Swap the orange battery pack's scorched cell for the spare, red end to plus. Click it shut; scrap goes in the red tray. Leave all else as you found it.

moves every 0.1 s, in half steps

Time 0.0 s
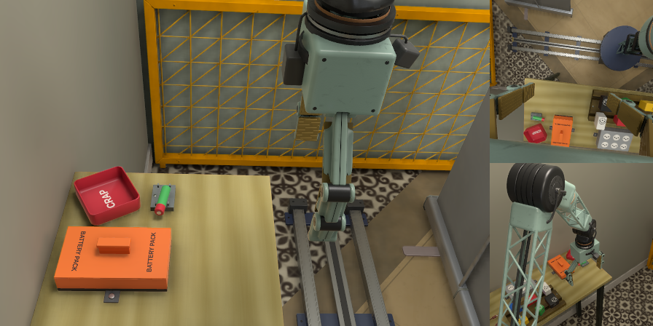C543 R533625376500600500502500400176e571449311

R500500500500500500460
R489502500500500500460
R471506501500500500460
R443512502
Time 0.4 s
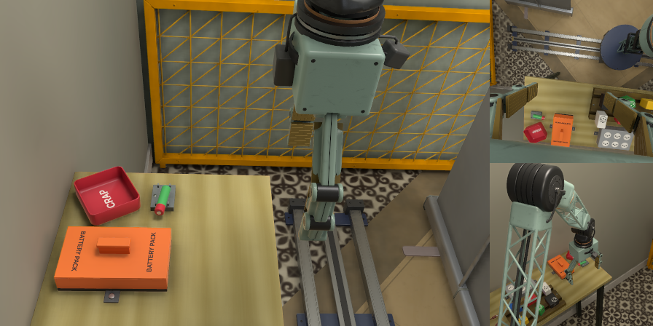C543 R530625376500600500502500400164e569449312

R415518501500500500460
R397522502500500500460
R391524501499498502460
R393526502501498503460
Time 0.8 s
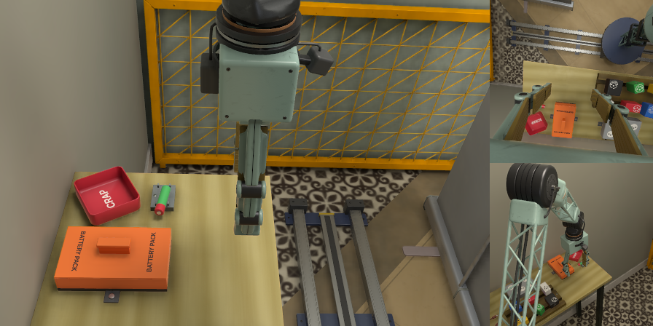C543 R508630376502600499503499400100e556456315

R393528502501498503460
R393530502500500504460
R392532504500500504460
R394534503502500505470
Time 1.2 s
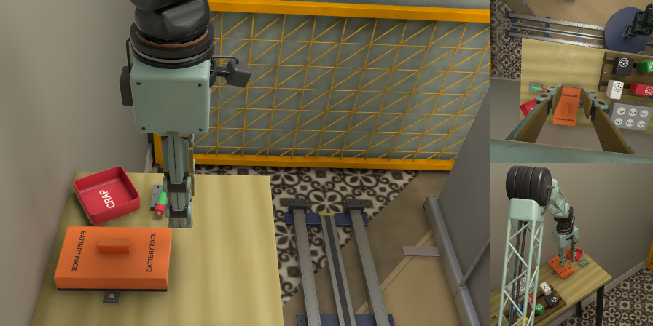C543 R486636377502600499503499400042e541465318

R394536503502498505500
R403542502
R412546502
R432546501
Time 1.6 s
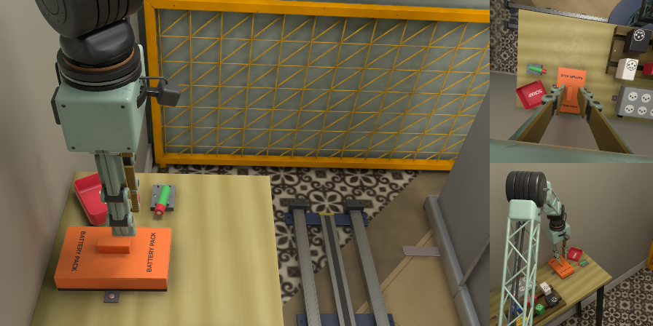C543 R466645377502600499503499400034e527475321

R458542502
R482528501
R493514501
hold
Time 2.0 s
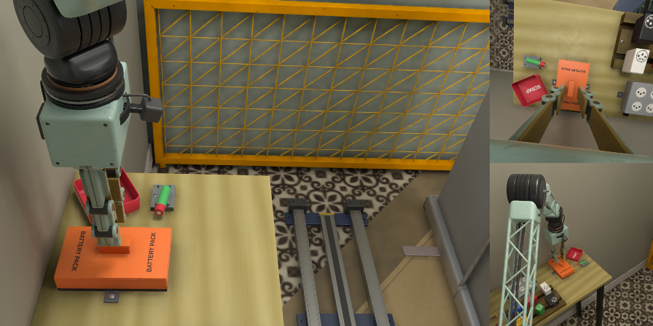C543 R462650377501600500503500400034e522480323

hold
hold
R500502500500500500500
R497518501
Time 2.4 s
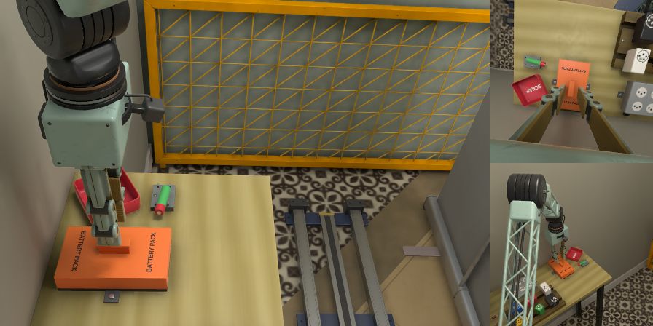C543 R462650378500600500503500400034e522480323

R495534502
R497546501
R500548500
R500536500
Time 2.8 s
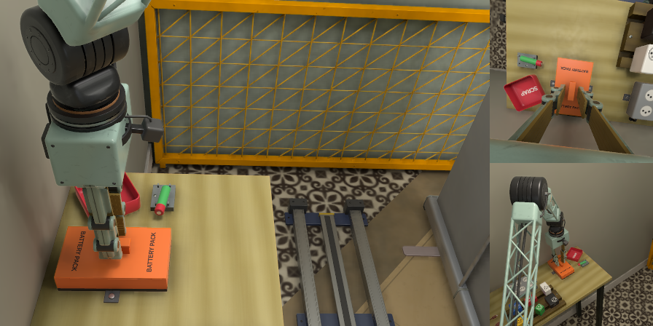C543 R461659378500600500503500400034e519485326

R500520500
hold
R500502500
hold
hold
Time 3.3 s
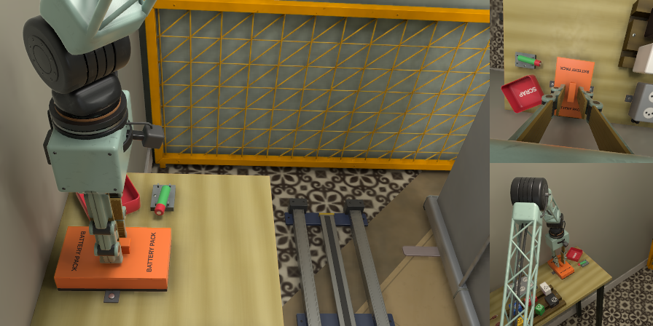C543 R461661378500600500503500400034e518487327

R500500500500500500466
hold
hold
hold
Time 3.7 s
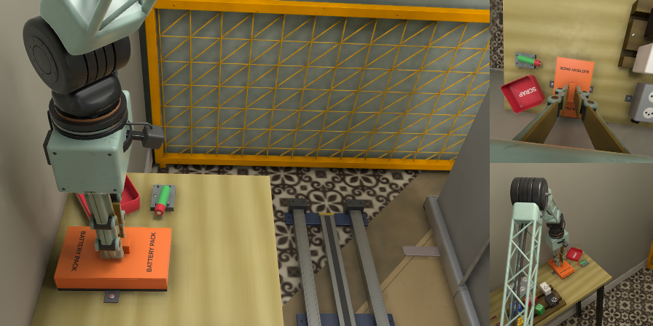C543 R461661378500600500503500400015e518487327

hold
hold
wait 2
R499496502
R499490502
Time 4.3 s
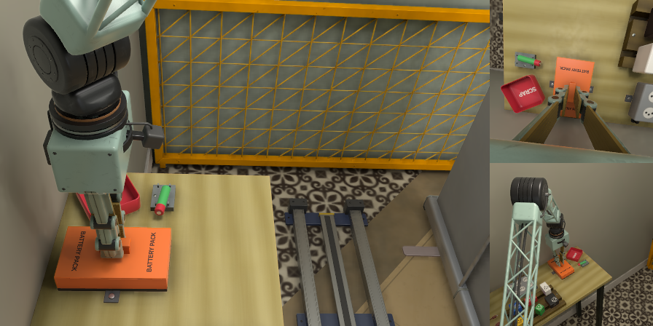C543 R461661378500600500503500400014e518487327

R499482502
R500472500
R500472500
R500466500
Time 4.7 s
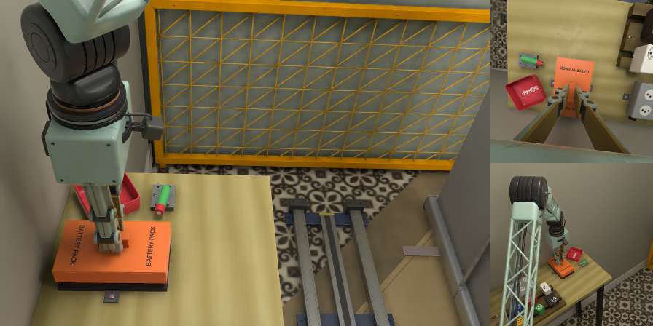C543 R461658378500600500503500400014e520484325

R511462500500494500500
R530466502498482499500
R547472503498462499500
R555480504500442500500
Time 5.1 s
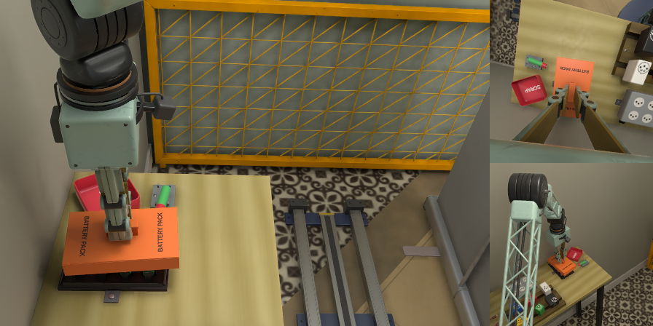C543 R467650378500600500518500402014e525478324

R559490504500428500500
R559496505501424498500
R557498505499424497500
R558500503500424496500
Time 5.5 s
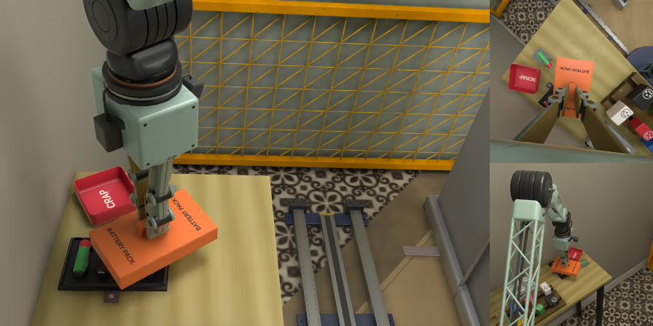C543 R479649379499600500566501425014e533474324

R558502503499424497500
R558504503501424498500
R557508505501424498500
R556514502499430497500
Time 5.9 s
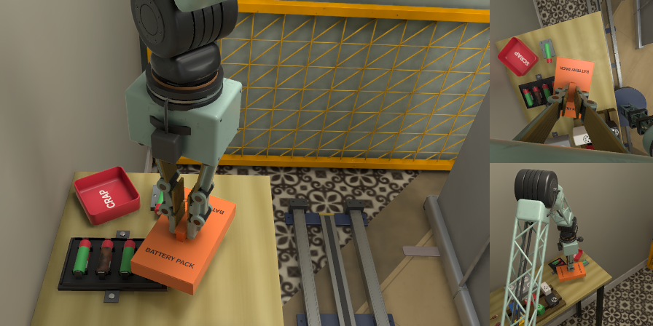C543 R491650380499600500596501472014e538471326

R557520505499438497500
R550528504501458498500
R539538501501480498500
R522542500
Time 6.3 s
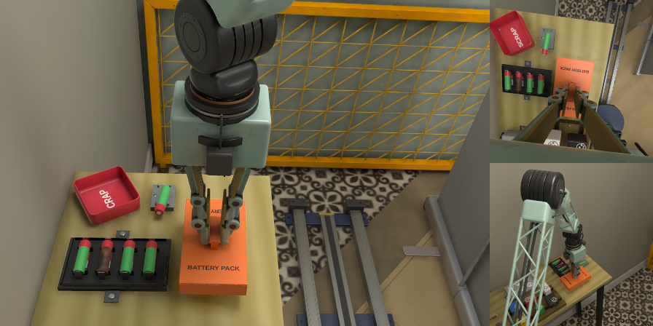C543 R501656380499600500600501503014e542472330

R509538499
R503526499
R500518500
R498514499
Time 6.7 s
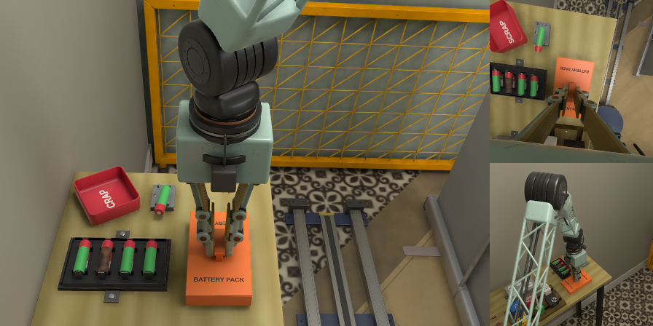C543 R502662380500600500600500503014e539476333

R498508499
hold
hold
hold
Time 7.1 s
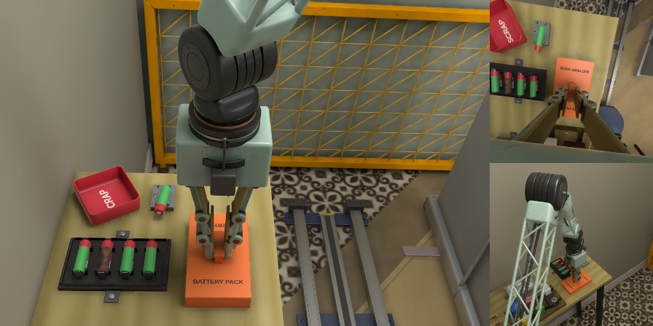C543 R502663380500600500600500503014e539476334

hold
hold
hold
R500502500500500500510
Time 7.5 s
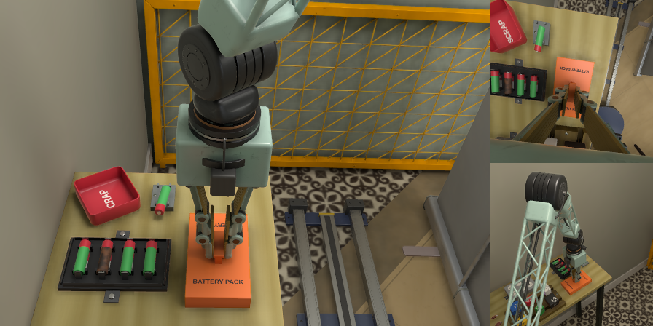C543 R502663380500600500600500503014e539476334

R500502500500500500507
hold
hold
hold
hold
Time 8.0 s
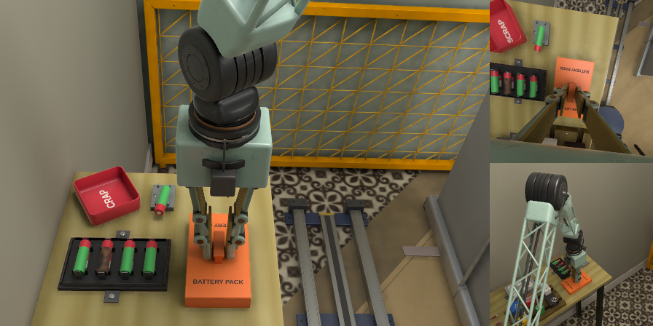C543 R502663380500600500600500503022e539477334

R500496500
R500486500
R500476500
R500468500
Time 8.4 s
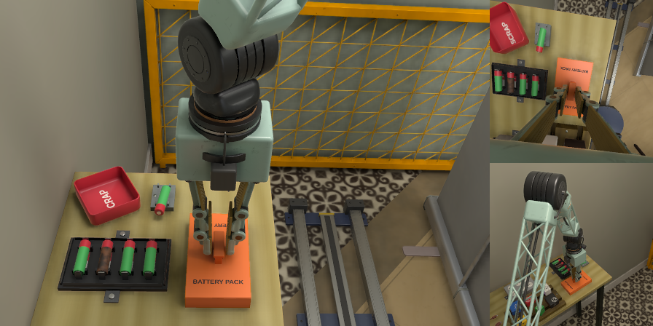C543 R502660380500600500600500503022e540475332

R487468499
R455474498
R424482496
R400494494
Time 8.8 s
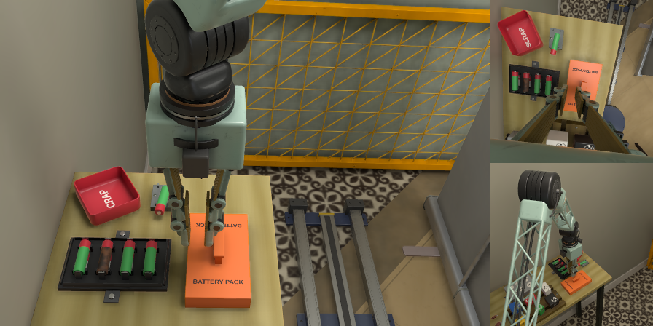C543 R491655380501600500600499503022e537473329

R392502493
R388510493
R392514493
R398518494
